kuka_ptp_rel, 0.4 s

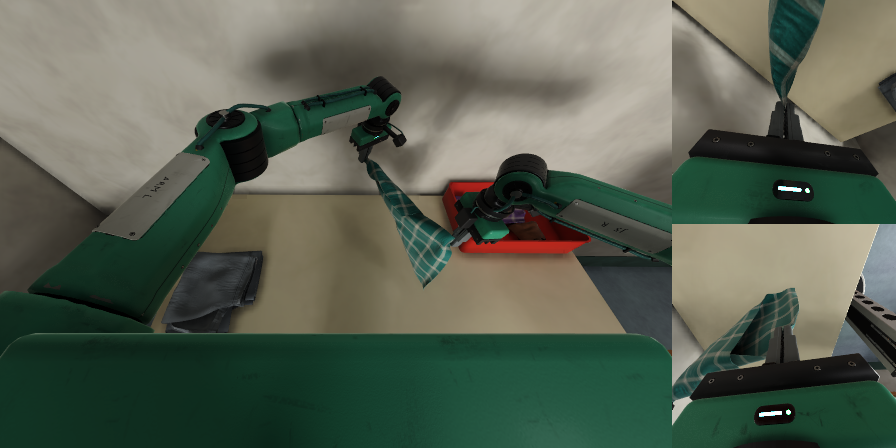R joints 61 71 -69 129 -96 85 137, 427 -303 327, -1 14 -99, -99 -14 0, 2. L joints 87 -8 -93 46 78 -85 -91, 733 -90 341, 16 12 -98, -56 83 1, 3. Torso joints 840. Base. Head 0 54. Camera 129 -4 821, 58 0 -82, 0 -100 0

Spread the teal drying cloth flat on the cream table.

R: PTP_REL {A1 0.28, A2 0.34, A3 -0.02, A4 0.07, A5 -0.55, A6 1.38, A7 -0.12}
R: GRIP(1.8)
L: PTP_REL {A1 -1.11, A2 -2.98, A3 -0.40, A4 -4.79, A5 -0.87, A6 1.15, A7 -1.56}
L: GRIP(1.9)
